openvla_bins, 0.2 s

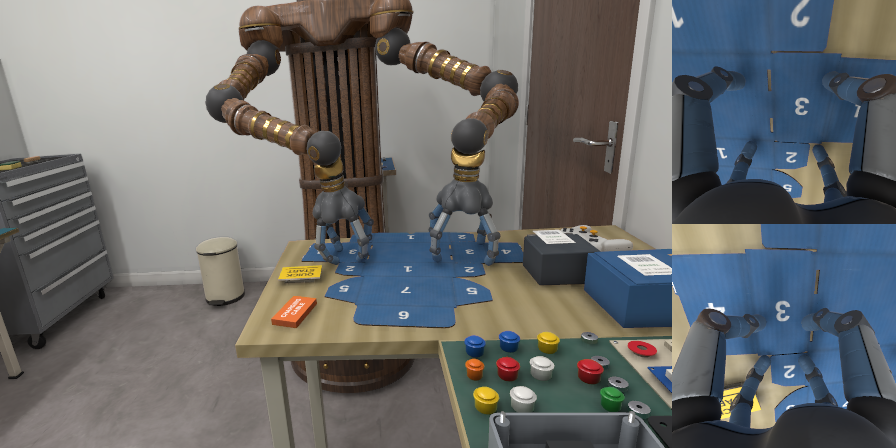R 35 71 1133, 22 89 39, 55 21 -81, 76, tips 0 -48 179, 47 0 179, 0 47 179, -46 2 177. L 319 58 1101, 3 93 37, 82 -23 52, 144, tips 0 82 179, 82 0 179, 0 -82 179, -89 -2 178. Base. Camera 440, -8 -95 -31

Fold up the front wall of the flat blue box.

129 125 137 128 125 127 99 128 128 128 128 128 128 128 128 128 127 128 129 130 124 140 129 124 128 189 128 128 128 128 128 128 128 128 128 130 129 128 128 128 128
